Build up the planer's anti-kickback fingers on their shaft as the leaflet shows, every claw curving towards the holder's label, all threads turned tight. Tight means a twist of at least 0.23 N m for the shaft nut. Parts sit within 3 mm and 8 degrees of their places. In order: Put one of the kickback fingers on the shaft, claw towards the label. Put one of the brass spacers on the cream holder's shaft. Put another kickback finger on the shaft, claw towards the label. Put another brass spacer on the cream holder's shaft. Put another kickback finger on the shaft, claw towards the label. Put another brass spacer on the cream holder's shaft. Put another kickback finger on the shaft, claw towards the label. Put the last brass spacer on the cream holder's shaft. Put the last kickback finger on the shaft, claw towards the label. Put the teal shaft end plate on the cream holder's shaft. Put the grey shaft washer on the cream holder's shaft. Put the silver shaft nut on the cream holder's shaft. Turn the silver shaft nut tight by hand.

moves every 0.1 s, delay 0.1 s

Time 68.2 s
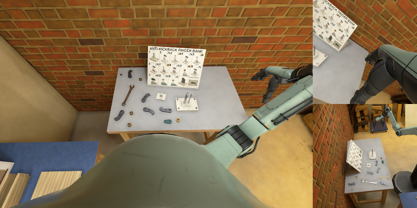C558 R625628351500600500506500600115t519487648i527625649m505626650r484626645e570624286

hold
Rm500498500
Ri497500500m500477498r500488501
Ri495500500m501448482r500451492
Ri493500499m502436455r502430465
Rm502454450r503441438
Rm502480465r504473445
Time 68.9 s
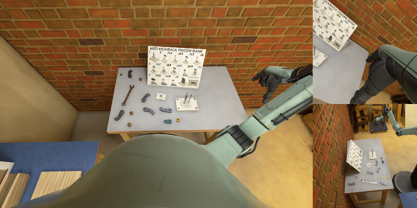C558 R625628351500600500506500600086t519487648i521622649m506562618r484562623e570624286

Rm501496486
Rm500498492r500500491
Rm500500494
B505500500
B516500500
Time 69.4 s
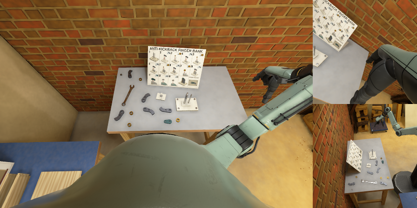C558 R625628351500600500506500600080t520487647i520621650m508552590r487548580e570624286

B527500500
B531500500
B524500500
B511500500
hold
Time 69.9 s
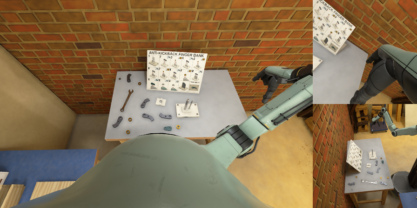C558 R624629350500600499506501600081t520487647i520621650m508553590r487548580e570624283

hold
hold
hold
hold
hold
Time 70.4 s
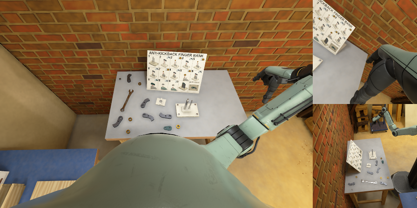C558 R625628350500600500506500600081t520487647i520621650m508553590r487548580e570624285

hold
hold
hold
R493504506500498500500t500502500i500499500
R485508509500496501500t500505501i500495500
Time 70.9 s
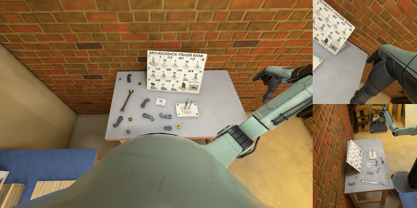C558 R624628351500600500506500600080t520487647i520621650m508553590r487548580e570624286

R475511513500494501500t500508501i500493500
R467514517500493501500t500510501i500494499
R460518521499491502500t500511500
R457520523499490503500t500511500i500495499
R456521525499489502500t500510500i500493500
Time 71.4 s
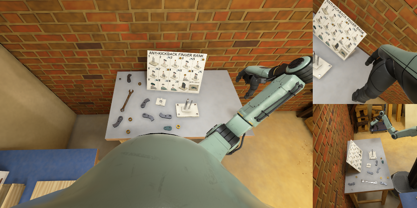C558 R605637361497600499490501600058t520503649i520608650m508553590r487548580e560631291

R456521524500489502500t500509498i500491495
R456520523500490503500t500510492i500490490
R456520523499490503500t501511485i501491485
R456520523499489502500t502510482i502491485
R455520522500489502500t502508488i502491491
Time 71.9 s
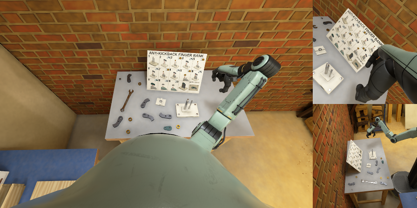C558 R583647373494600496472502596035t521519638i521593637m508553590r487548580e551636295

R454520521500490502500t501508494i501491496
R453520518499490502500t500504498i500497499
R453520515499490502500i500497500
R452520514499489502500i500498500
R451520512499489502500t500502500
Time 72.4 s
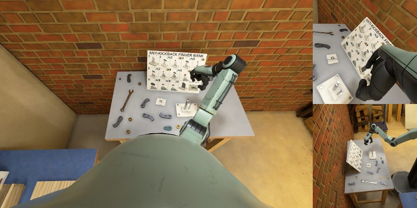C558 R555660384492599492451503587022t522527628i523583631m508553590r487548580e536640300

R451520510499490502500t500500501
R451520507499490502500t501503500i501496499m500500499r500500499
R450519504499489502500t500501500i500500499m500499500r499500500
R449519503499489502500i500500499m500500501r500500501
R450519503499490502500t500502500i500502500m500500501r500500501
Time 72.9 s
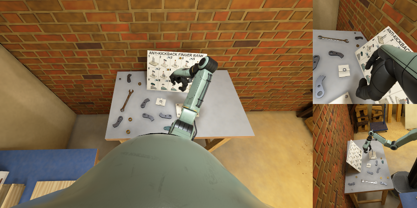C558 R527670388491599488434503575019t522529629i523581630m508552589r486548580e524644301

R450520502499490502500
R449519502498490502500t500501500
R449519502498490502500
R450520503499490502500
R452523502499490502500
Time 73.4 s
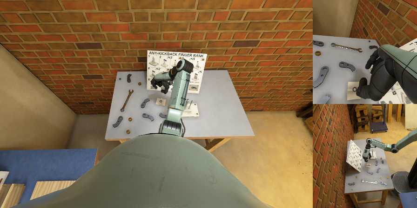C558 R502680389491598483422504563018t522531629i523582630m508552590r487548580e515646303

R455524502499490501500
R462525502499491501500
R470525502499492501500
R482522501499495501500
R492517501500497501500
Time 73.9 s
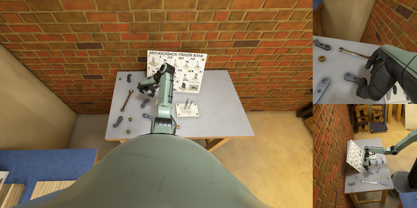C558 R480695390493597478412504548018t522531629i523582630m508552590r487548580e506644307

R498509500
hold
hold
R500500500
R500502500
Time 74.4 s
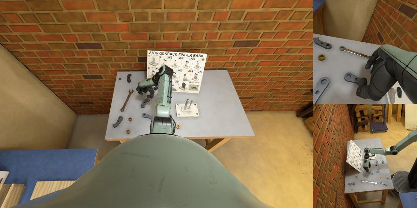C558 R480697390492597478412503547018t522531629i523582630m508552590r487548580e505644307

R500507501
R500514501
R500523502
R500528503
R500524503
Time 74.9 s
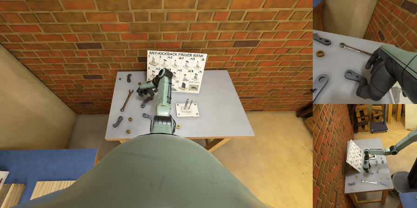C558 R480707391492597478411503546018t522531629i523582630m508552590r487548580e505642309

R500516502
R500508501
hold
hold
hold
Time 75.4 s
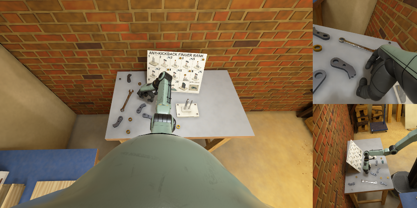C558 R480711392492597478412503547018t522531629i523582630m508552590r487548580e505641310

hold
hold
R499493498500501499500t500496500i499504500
R499487496501501498500t500492500i499507500
R497484489502501497500t498490505i498510505
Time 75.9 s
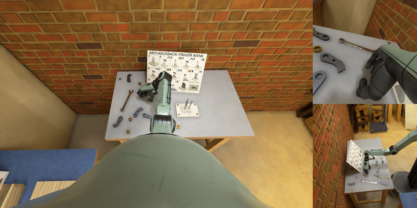C558 R479709391494598479412504547023t522527629i522586630m508552590r487548580e505643307

R495483482502501496500t496490511i498507509
R493484475502502496500t496490515i498510515
R492487470503502495500t499492513i498507513
R491491465503502494500
R489493460503502494500i500501502
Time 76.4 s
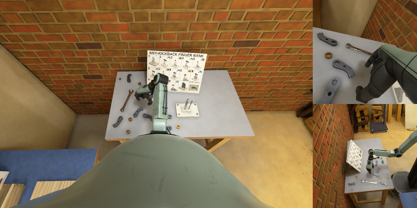C558 R476701377502599486415509551045t519512646i519600648m508552590r487548580e501655289

R488495456503502494500
R489500458503502494500i500501500
R490504463502501494500t500499500
R493508475501501495500
R497511488
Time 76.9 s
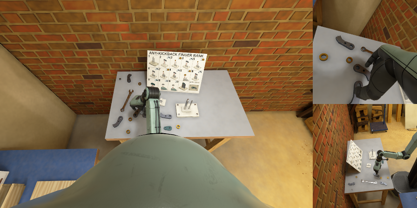C558 R471701358512599492418515555046t519512647i519601648m508552590r487548580e498663268

R499508496500500499500
hold
hold
R500497500499503501500i500499498
R501494500499506501500t500503495i500495492
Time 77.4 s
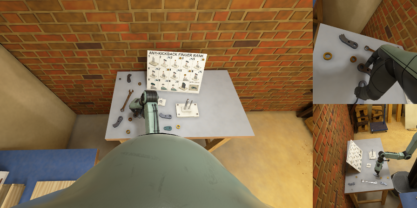C558 R471703356513599491418516555046t519512647i519601648m508552590r487548580e498663266

R503493500499509501500t501508487i501492487
R505494500499513502500t502510482i502491485
R508495500499516503500t502510486i502491490
R509496500500517503500t502509494i502491496
R510498500500518503500t501504498i501497499
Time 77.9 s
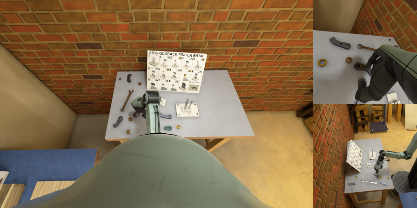C558 R474699356505599487435513575024t522526629i522586631m508552590r487548580e498664262

R511500500499518503500t500501500i500496500
R512501500500517503500t500498500i500498500
R511502500500517503500t500501500
R512503500500518503500t500501500
R512503499501518503500t500504499i500497499m500500498r500500498
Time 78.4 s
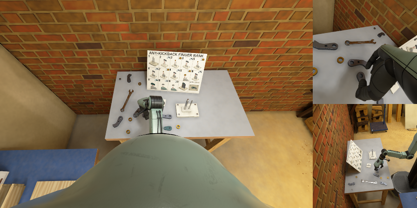C558 R479700356495599486460511591021t522527629i523582631m508552590r487548580e499665257

R512504499501518503500t500501500i500499500m500500499r500500499
R511505499501518503500t500501500i500499500
R511505500501517502500t500501500i500501500m500500501r500500501
R510506499501517502500i500501500
R509507499502518503500t500501500
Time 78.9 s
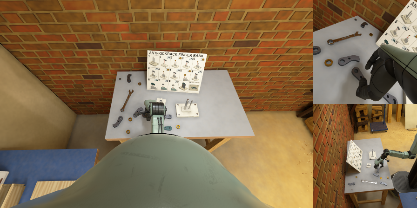C558 R485702356486599491492508599018t522530628i523581630m508552589r487548579e499665249

R508509498502518502500
R507510499502518502500
R506512499502517502500
R504512499502516502500
R503512499502514502500
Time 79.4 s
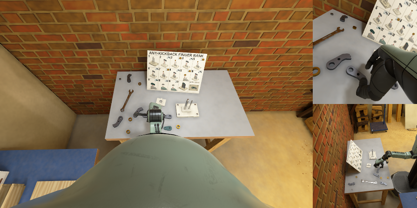C558 R489708356479598501529505596017t522531629i523582630m508552589r487548580e499665240

R501509499502510501500
R501507499501506500500
R500504499501503500500
hold
hold
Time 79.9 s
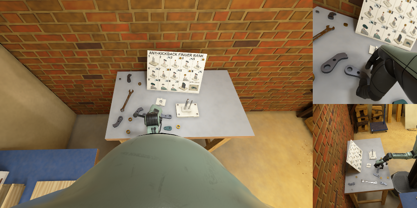C558 R489712356478597506539503592017t522531629i523582630m508552589r487548580e500665237

hold
R498505504499500500500
R495511507
R495513506
R497512504
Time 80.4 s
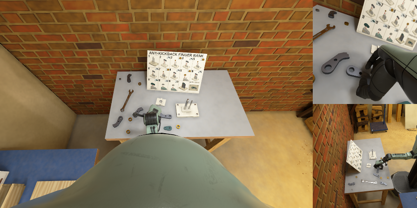C558 R487715357478597505539504592017t522531629i523582630m508552589r487548580e500665239

R499511502
R500509500
R500506499
hold
hold
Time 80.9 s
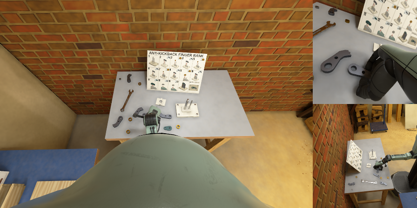C558 R487719358478597506539503592017t522531629i523581629m508552589r487548580e500665240

R500502499t500502500i500499501
R500501499t500505500i500496501
hold
Ri500496501
Rt500499500i501496500
Rt500497500i501495500
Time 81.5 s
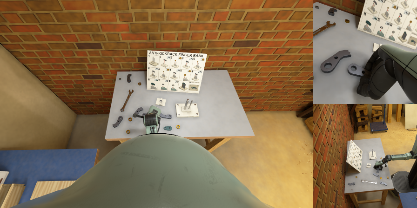C558 R487719358478597506539504592011t523535629i523578630m508552589r487548580e500665240

hold
Ri500496501
Rt500503499i500498499
R499501499t501510497i501494497m500500497r500500497
Rt501515495i502489494m500500496r500500496
Rt501514495i502488494
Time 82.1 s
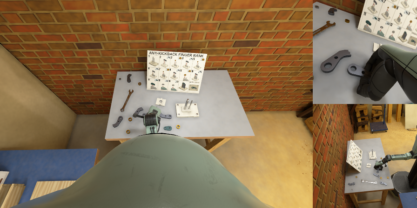C558 R487719358478597505539504592008t523536628i524573629m508552588r487548578e500665240

Rt501514495i502486494m500500496r500500497
Rt501514494m500500496r500500497
Rm500500496r500500497
Ri503486493m500500496r500501497
R500501500m500500496r500501497
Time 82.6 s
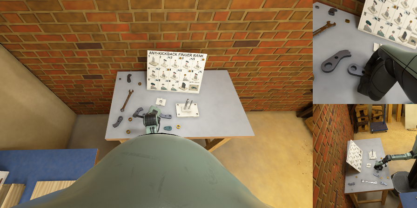C558 R487719358478597505539504592007t523537628i524573630m508552582r487548573e500665240

R500497500
R500492500m500501497r500501497
R503484501t501509496i501489494m500501497r500501497
R507478502500499500500t501508497i501490495
R516472504500497499500t501509496m500501499r500501498
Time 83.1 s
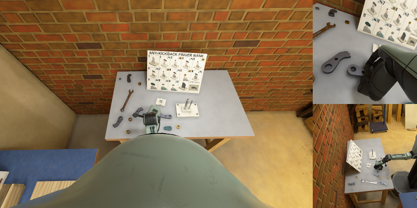C558 R488715358478597505539504592007t522537628i525573631m508553577r487550569e500665240

R525467505500496499500t501507497i501491495r500502499
R533465506500495500500t501509496i502490494
R537466507500495500500t501511496i502488494
R539467508501495500500t502512495i503487493
R540469507500495500500t502514494i503486492
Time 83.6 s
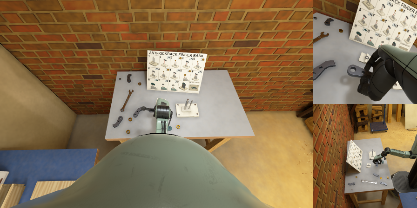C558 R504696361478597504531503595007t522537628i524573631m508554576r487552567e500665248

R541470507500495499500
R542471508500495499500t501515494i502484492
R542472508500495500500
R543473508500495500500
R544475508500495499500
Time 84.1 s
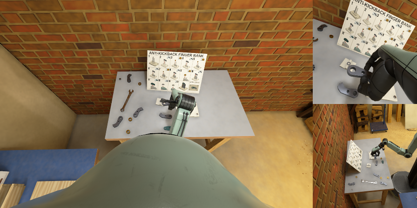C558 R524682365478597503522502597007t522537629i524572631m508554576r487552567e506664260

R545478509500495499500
R547484509500495500500
R547490508500496500500
R543499507500496499500
R535507506501496499500
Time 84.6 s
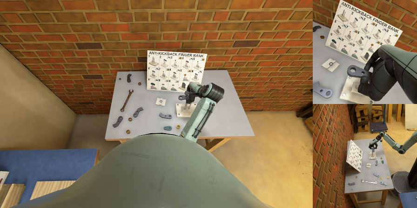C558 R552672369478597501512502599007t522537629i524572631m508554576r487552567e523657277

R522511504
R510511502500499499500
R502507500
hold
hold
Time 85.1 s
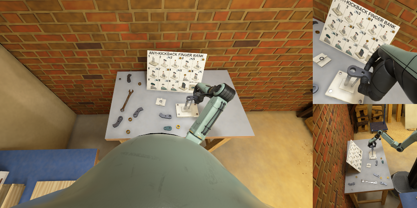C558 R561677371478598501508501600007t522537629i524572631m508554576r487552567e526656278

hold
R500501500501502502500
R500502500502503504500
R500503500503504505500
R500503500503505505500
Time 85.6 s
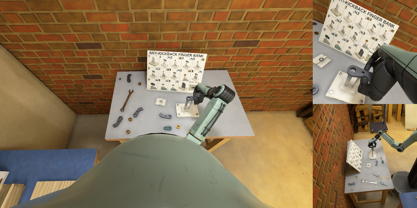C558 R560678371476597503511500599007t522537629i524572631m508554576r487552567e526656277

R499507500502503504500
R499511500
R500513500
R500513500501501500500
R500512499
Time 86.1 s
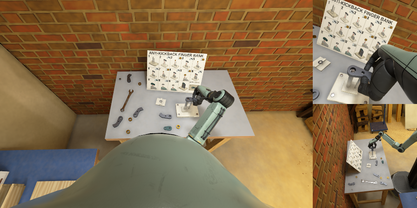C558 R560683371471595507515498599007t522537629i524572631m508554576r487552567e524658274

R500510499
R500505500
hold
hold
hold
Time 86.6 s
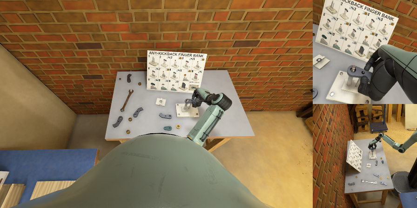C558 R560687371471595508516497599007t522537629i524572631m508554576r487552567e523658273

R500507499
R500516500
R500523500t503515493i503484490
R500527500
R500529500
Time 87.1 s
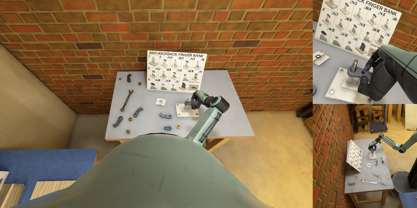C558 R560695371470595507516497599007t522537629i524572631m508554576r487552567e523659272

R500528500
R500524500
R500520500
R499515500
R500510500
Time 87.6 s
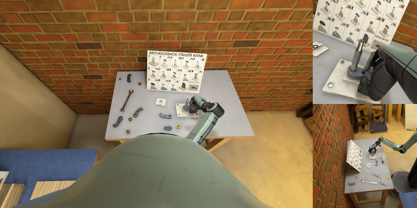C558 R560709371470595507516497599007t522537629i524572631m508554576r487552567e522659271

R500505500
hold
hold
Rt502512496i503488493
Rt501504499i501496498
R499498500t500499500i500501500
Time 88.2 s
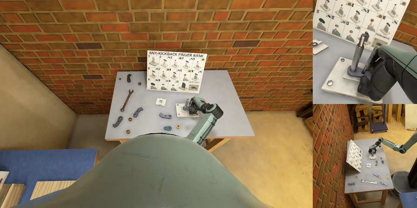C558 R560711371471595508516497599007t522537629i524572631m508554576r487552567e521659271

hold
R500498499t500499500
Rt500499500i500501500
Rt500496500i499503499
R500501500t500494500i499508499m500499504r500498503
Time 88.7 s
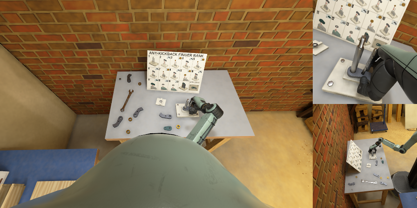C558 R560710371471595508516497599010t522535629i524574631m508554576r487552567e521659270

Rt500497499i499506499m500498508r500498506
R500498500t500501500i500502500m500498509r500499506
R500492500t500499500i500502500m500499508r500499507
R500484500t500499500m500500506r500499506
R500473500t500499500r500498505
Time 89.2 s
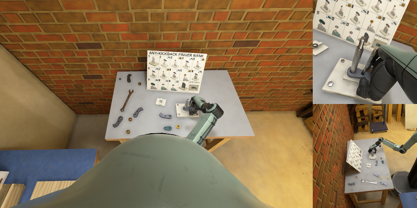C558 R560708371471595508516497599017t522531629i523581631m508552586r487550575e521659270

R500464500r500499503
R500459500
R500458500m500500501
R500458501
R498459498499498500500
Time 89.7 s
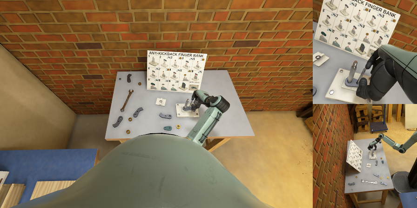C558 R560687371471595508516497599018t522530629i523582630m508552589r487549579e524658273

R490466486499494499500
R482475472499491498500
R476489462499489497500
R473502457499488497500
R473515458499488497500
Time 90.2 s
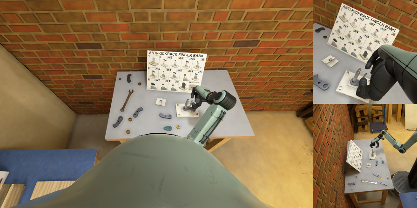C558 R552674358475597504503497600018t522530629i523582630m508552590r487549579e519661267

R475524462499488497500
R479534468499489497500
R483541475499490498500
R488544483500491498500
R493543490500492498500
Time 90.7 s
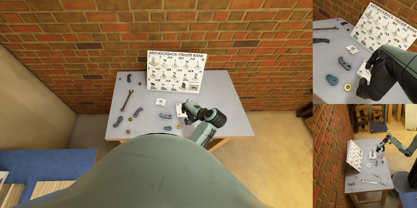C558 R541688341480598499484498599018t522530629i523582630m508552590r487549579e508664254

R497541495500494498500
R498537497500495498500
R499528499500496498500
R499519499
R499509500500499500500
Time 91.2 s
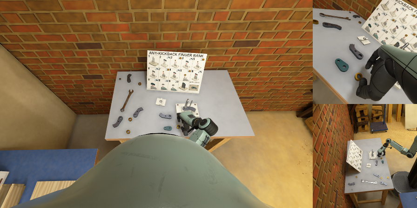C558 R539709338484599497473499596018t522530629i523582630m508552590r487549579e504665249

R500502500
hold
hold
R496505501501500499500
R493510501
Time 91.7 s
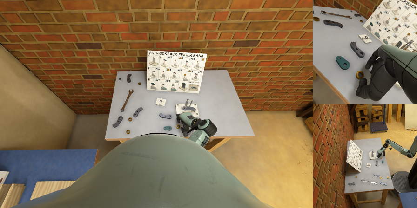C558 R539711338484599497472498596018t522530629i523582630m508552590r487549579e503665249

R494512501
R496511501
R498511501
R499509501
R500505500
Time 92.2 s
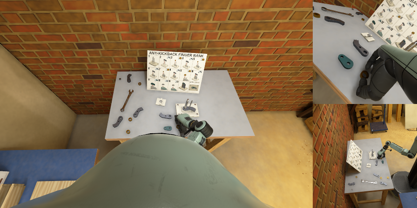C558 R537718339485599497472498596018t522530629i523582630m508552590r487549579e502665248

hold
hold
R500502500t500502500i500498500
R500503500t500505500i501495500
hold
Ri500495500
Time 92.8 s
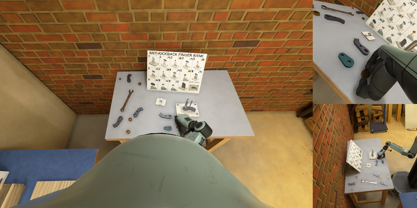C558 R537719339485599498472498596014t523532628i523579631m508552590r487549579e502665248

Ri500495500
Ri500495500
Rt499498500i500499500
Rt500501499i501498498m500500499r500500499
Rt500505498i501495497m500500496r500500496
